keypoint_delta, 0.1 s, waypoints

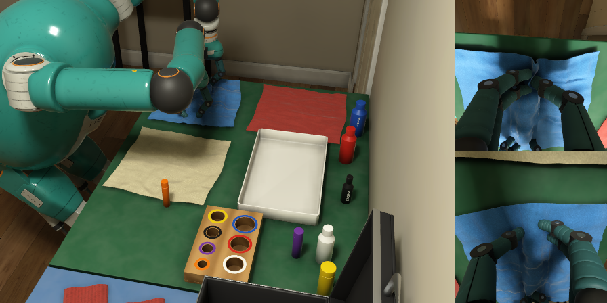R -99 828 1238, -2 100 -1, -98 -1 20, 26, tips 0 -18 146, 12 17 146, -12 31 148. L -59 829 1403, 0 100 0, 98 0 -21, 0, tips 0 7 144, 12 -6 144, -12 -3 142. Base. Camera 847, 0 62 79, 100 0 0

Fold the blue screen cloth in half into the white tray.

R501504499488499504520500498t500501500i500499500m500486498 L502501501497500499497500499t500492496i500509496m500506497 B501499500
